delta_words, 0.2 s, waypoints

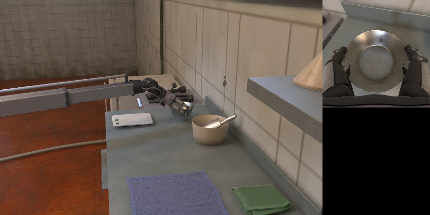R 104 638 1798, 69 64 34, 45 0 -89, 126, tips 19 -75 145, 18 73 146, -18 68 148, -18 -70 148. Camera 713, 0 33 94, 100 1 0

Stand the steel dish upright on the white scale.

R left 30 near 2 close 9t500509503i501482505m501490503r501513504
